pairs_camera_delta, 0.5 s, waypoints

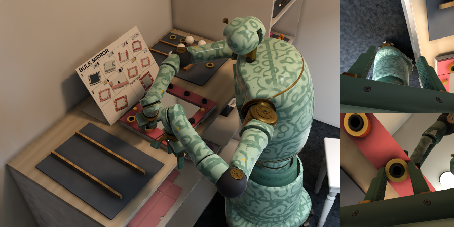R -94 60 1709, -10 47 88, 91 -31 27, 38. L 20 164 1441, 4 73 68, -43 -61 67, 72. Base. Camera 2029, -5 -73 -68

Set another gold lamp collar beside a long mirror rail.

R: position x=+0 y=+1 z=+1 rotation rx=-0.1 ry=+0.0 rz=+0.1 grip=+14 | L: position x=+0 y=+0 z=+0 | base forward=+0 left=+0 turn_left=+0.0
